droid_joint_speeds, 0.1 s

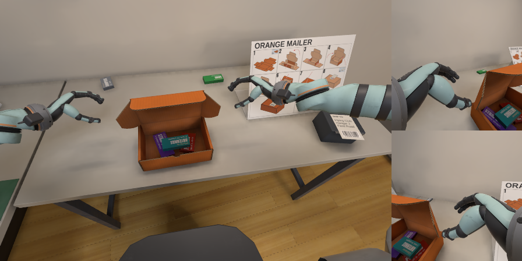R joints 62 84 -76 113 30 0 108, 505 -198 208, 9 77 -63, 98 5 21, 54, tips 12 6 105, 18 73 105, 3 73 106. L joints 61 86 -75 114 22 1 116, 502 210 208, 10 -77 -63, -98 4 -21, 54, tips 13 -6 104, 18 -73 106, 4 -72 105. Torso joints 286. Base. Head -8 49. Camera 112 -12 585, 59 -10 -80, -15 -99 1

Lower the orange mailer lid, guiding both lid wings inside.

[1.23, -0.17, -1.39, -0.46, -0.59, 0.87, 0.09, 0.33, 0.000, 0.000, 0.000, 0.000, 0.000, 0.000, 0.000, 0.000, 0.000, 1.25, -0.18, -1.34, -0.44, -0.61, 0.73, 0.09, 0.33, 0.000, 0.000, 0.000, 0.000, 0.000, 0.000, 0.000, 0.000, 0.000, 0.000, 0.000, 0.000, 0.00, 0.00, 0.00]
